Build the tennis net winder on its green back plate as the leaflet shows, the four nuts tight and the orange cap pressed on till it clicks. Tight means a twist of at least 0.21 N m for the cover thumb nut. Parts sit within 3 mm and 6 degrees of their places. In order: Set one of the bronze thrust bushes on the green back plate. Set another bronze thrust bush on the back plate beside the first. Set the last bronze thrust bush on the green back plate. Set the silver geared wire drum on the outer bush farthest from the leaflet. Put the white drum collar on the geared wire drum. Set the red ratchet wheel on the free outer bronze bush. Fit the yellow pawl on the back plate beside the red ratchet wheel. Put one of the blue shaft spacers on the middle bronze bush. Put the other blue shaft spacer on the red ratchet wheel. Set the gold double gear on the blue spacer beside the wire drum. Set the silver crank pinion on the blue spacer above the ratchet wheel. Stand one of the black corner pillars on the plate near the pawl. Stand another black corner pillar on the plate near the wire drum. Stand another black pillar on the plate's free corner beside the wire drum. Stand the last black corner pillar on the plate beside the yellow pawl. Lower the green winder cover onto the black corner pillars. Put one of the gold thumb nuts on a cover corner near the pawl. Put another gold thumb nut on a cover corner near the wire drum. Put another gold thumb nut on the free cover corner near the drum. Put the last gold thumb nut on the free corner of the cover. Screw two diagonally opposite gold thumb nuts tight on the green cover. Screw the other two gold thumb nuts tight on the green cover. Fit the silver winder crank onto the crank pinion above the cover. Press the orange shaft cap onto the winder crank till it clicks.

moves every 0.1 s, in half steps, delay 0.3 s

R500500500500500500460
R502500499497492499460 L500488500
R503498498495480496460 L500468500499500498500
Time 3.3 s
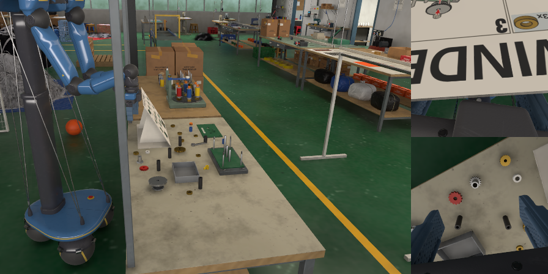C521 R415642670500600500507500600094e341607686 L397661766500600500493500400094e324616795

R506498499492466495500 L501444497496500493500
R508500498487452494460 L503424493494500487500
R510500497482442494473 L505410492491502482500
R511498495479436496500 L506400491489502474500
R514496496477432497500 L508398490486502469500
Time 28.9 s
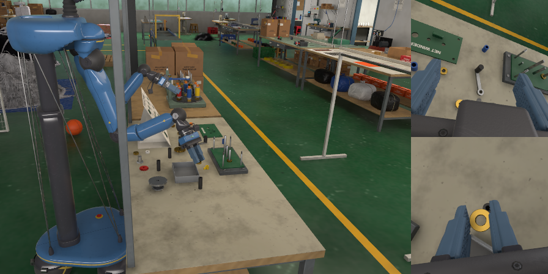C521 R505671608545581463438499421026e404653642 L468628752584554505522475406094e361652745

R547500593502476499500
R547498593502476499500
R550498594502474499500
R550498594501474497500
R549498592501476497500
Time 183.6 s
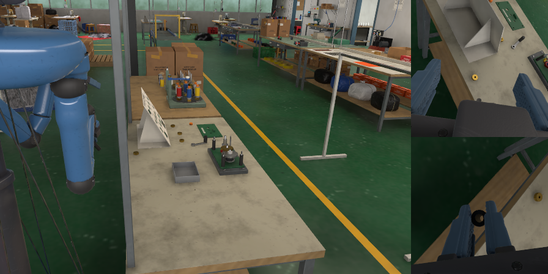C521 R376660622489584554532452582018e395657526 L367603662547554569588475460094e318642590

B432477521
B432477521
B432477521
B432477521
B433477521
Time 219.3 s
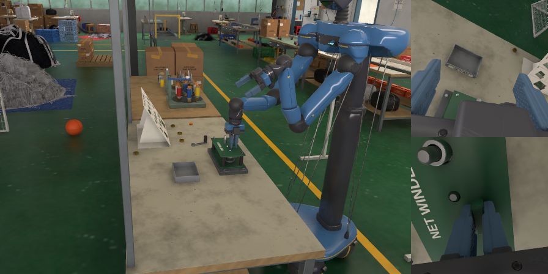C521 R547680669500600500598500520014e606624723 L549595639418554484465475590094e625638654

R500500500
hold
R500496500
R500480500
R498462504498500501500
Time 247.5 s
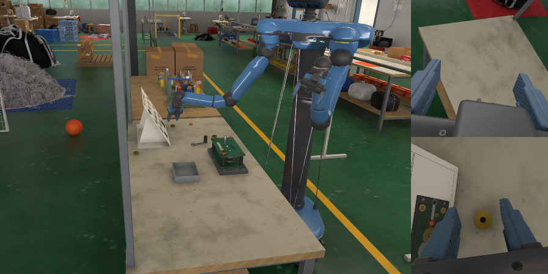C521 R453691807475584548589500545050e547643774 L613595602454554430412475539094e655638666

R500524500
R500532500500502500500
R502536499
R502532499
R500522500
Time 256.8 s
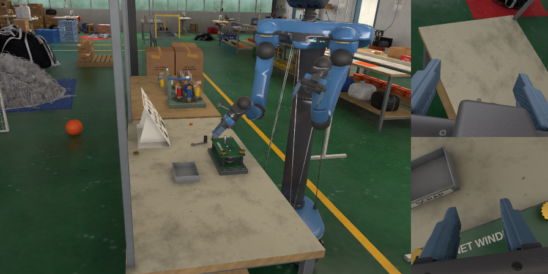C521 R518666676435575492499510600050e586653748 L613595602453554430412475539094e655638666

R433504586493504511500
R437506585493504511500
R441508588492504510500
R444508593492504510500
R450508594492504510500
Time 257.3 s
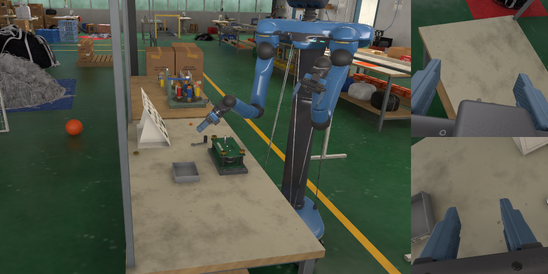C521 R497667698428569489501517598050e588656761 L613595602453554430412475539094e655638666

R452510595492504510500
R453510596492504510500
R455510595492504510500
R460510588494504509500
R465510577494504506500
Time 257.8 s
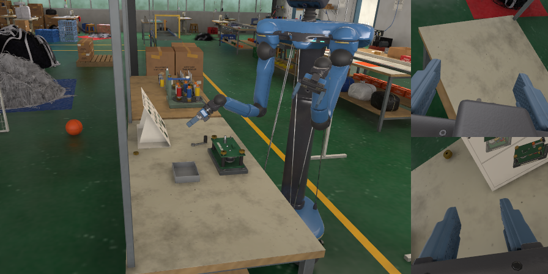C521 R482669724422561486502526597050e594657770 L613595602453554430412475539094e655638666

R474506558496504505500
R482504539498502504500
R493502519
hold
R500498500
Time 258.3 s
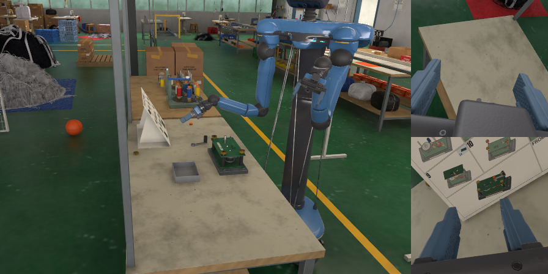C521 R472672746418555485504532595050e597657772 L613595602453554430412475539094e655638666

hold
R500500500
B504499506
B511499515
B519498525
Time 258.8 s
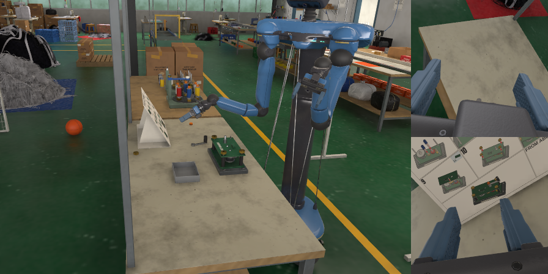C521 R471672748417554485503532595050e596657772 L613595602454554430412475539094e655638666

R497502495500500500500 B525498532
B529498539
B532498542
R502498499 B533497543
B531497542
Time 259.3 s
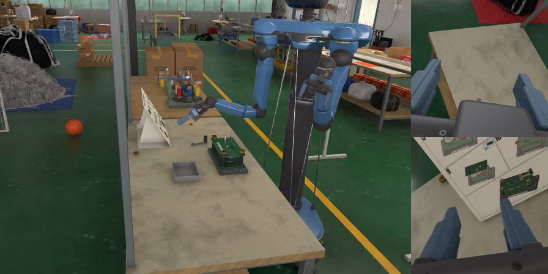C521 R468672730418554478497533594050e591657762 L619595594459554427409475533094e657638661

B527498537
B521498530
B515499521
B508499511
hold
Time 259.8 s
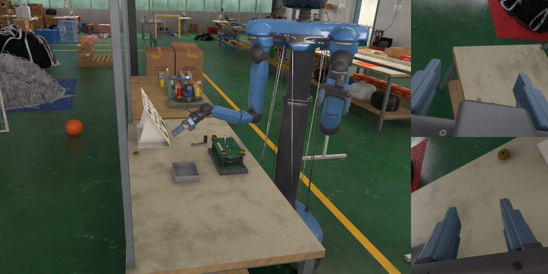C521 R464672687423554466482533593050e581657738 L635596576471554421405475518094e663638649

hold
hold
hold
hold
hold
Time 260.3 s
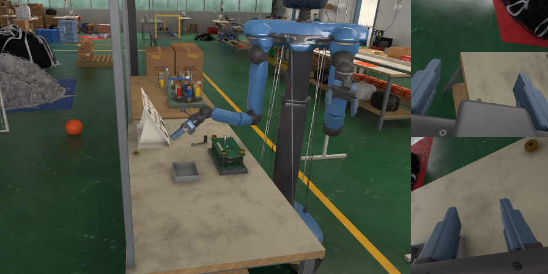C521 R465672676424554463478533592050e579657732 L640595573474554420404475514094e664638646

hold
hold
hold
R500506500 L500504500
R500520500e500518500 L500520500e501520502
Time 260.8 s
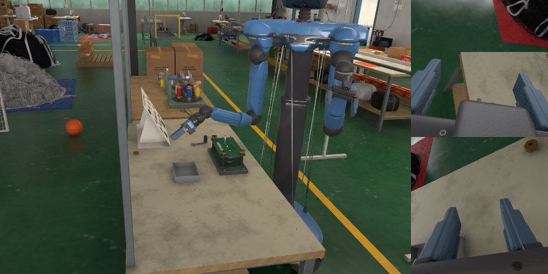C521 R465672676424554463478533592050e579657732 L640595572474554420404475514094e664638646

R500534500e500536500 L500536500e500536500
R500544500e500544500 L500544500e501544502
R500544500e500542500 L500544500e501542502
R500536500e500542500 L500538500e499538498
R500520500e497532499 L500522500e498526492
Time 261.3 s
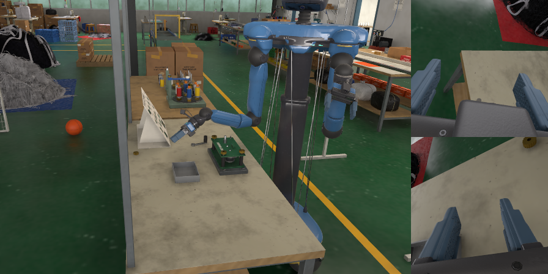C521 R465677676424554463478533592050e580661732 L640600573474554420404475514094e664643647

R500506500
hold
hold
hold
hold
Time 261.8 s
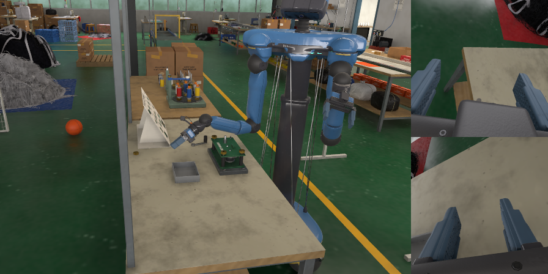C521 R465684676424554463478533592050e579670732 L640608573474554420404475514094e664651646

R484502505502502496500
R465504507508504493500
R445508513510506489500
R430510517512508486500
R418510519516508483500
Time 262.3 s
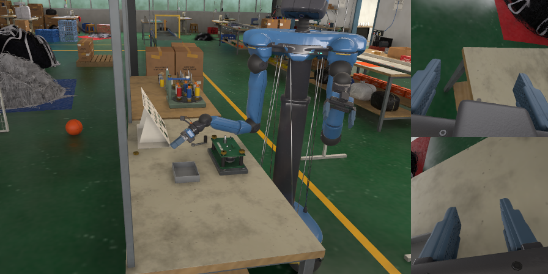C521 R463685677425555464479532592050e578670732 L640608573474554420404475514094e664651646

R412510521518510484500
R409510523518512484500
R409510523517512482500
R410508522517510482500
R412508521518510484500
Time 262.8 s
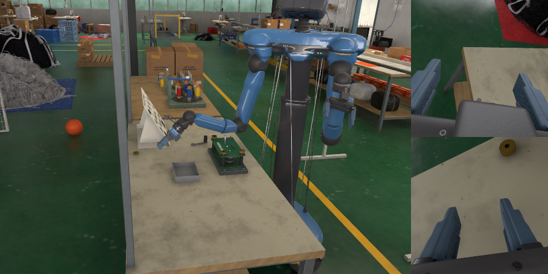C521 R443687681431568477490522597050e556666723 L640608573474554420404475514094e664651646

R423506519518510487500
R433504517514510489500
R452504513511508491500
R467502508508504493500
R484500505503502498500
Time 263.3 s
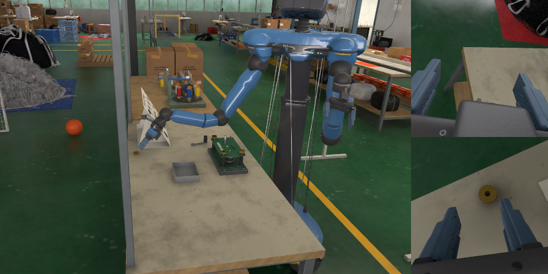C521 R419690688441581496502506600050e529652715 L640608573474554420404475514094e664651646

hold
hold
hold
R499512498500500500494
R499526498
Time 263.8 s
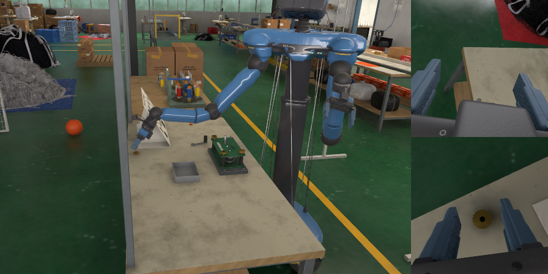C521 R411691690445584503506500600050e519644713 L640608573474554420404475514094e664651646

R499534498
R499536498
R500530500
R500520500
R500510500
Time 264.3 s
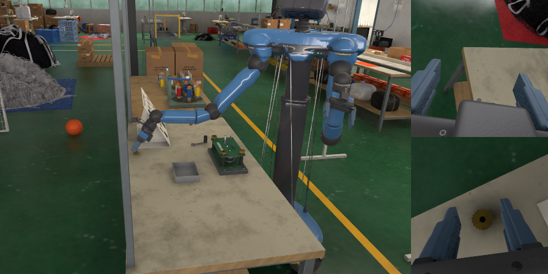C521 R411696690445584503506500600048e519644712 L640608573474554420404475514094e664651646

hold
hold
R503500501500500500460
R501500502500500500460
R500500500500500500460
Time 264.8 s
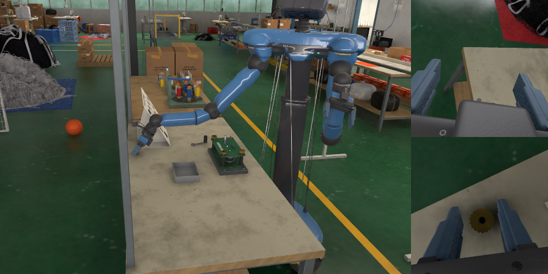C521 R410701689445584503506500600044e518643712 L640608573474554420404475514094e664651646

R500498500
hold
R500500500500500500467
hold
hold
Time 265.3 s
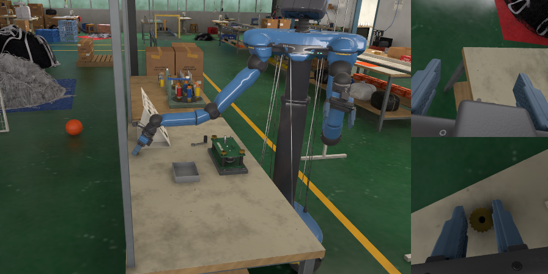C521 R411701689445584503506500600027e518643712 L640608573474554420404475514094e664651646

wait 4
R503482501498500501500
R509464499497502502500
R525462494489506505500
R543470490478512506500
R555476487473516509500
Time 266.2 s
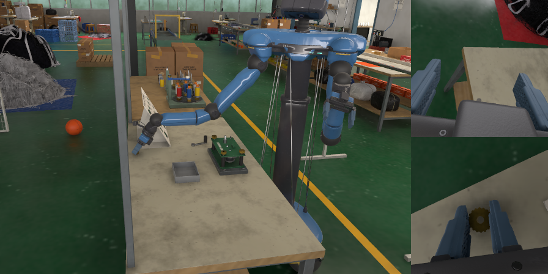C521 R411698689445583503506501600026e519644712 L640608573474554420404475514094e664651646

R560480487470516509500
R560486487469516507500
R559490485469516507500
R561492484469516507500
R562490486469516507500
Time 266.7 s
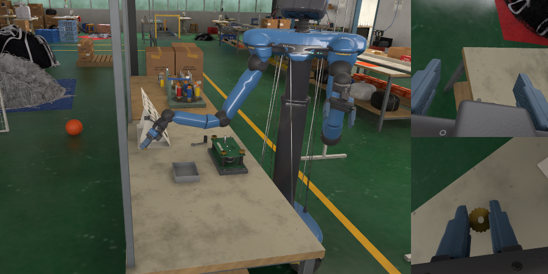C521 R424691686439578492518524595026e533656716 L640608573474554420404475514094e664651646

R560490487468514505500
R560492487467514504500
R560490487467514504500
R560490487467512504500
R560492487467512504500
